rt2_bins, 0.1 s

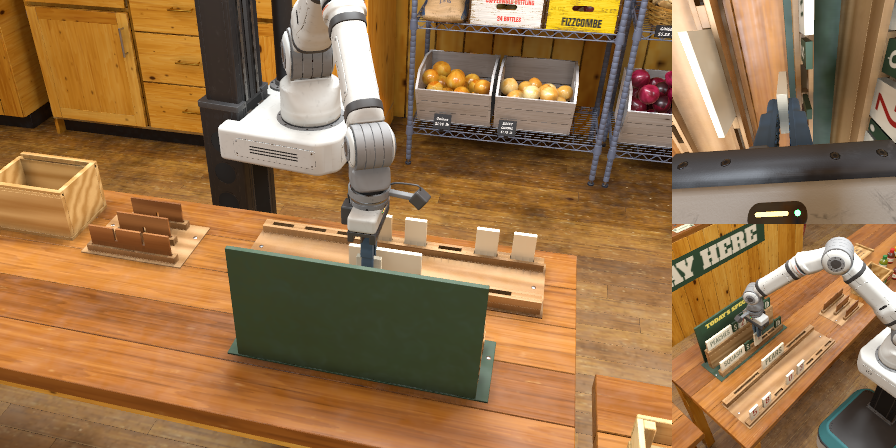R 391 -500 135, 0 0 -100, 11 -99 0, 9. Base. Camera 735 -1455 885, -32 77 -55, 93 38 -2

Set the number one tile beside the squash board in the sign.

0 128 124 123 128 128 128 255 128 128 128
